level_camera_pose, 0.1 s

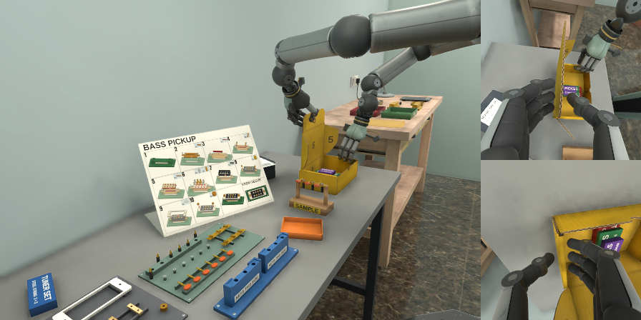R 433 440 1345, -29 96 1, -58 -17 -80, 21, tips 0 -19 144, 23 19 146, 0 19 146, -23 18 146. L 239 249 1250, 43 74 52, 81 -6 -58, 18, tips 0 19 144, 23 -18 146, 0 -17 147, -23 -17 147. Base. Camera 516, -1 31 95, 100 4 0
R608610586471596501442483420021t500500500i500500500m500500500r500500500 L560562563543574552581494442018t500500500i500500500m500500500r500500500 B500500500

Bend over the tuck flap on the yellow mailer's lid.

R608612586471596501442483420021t500503500i500499500m500499500r500498500 L562563566543574552581494442018t500501500m500502500r500501500
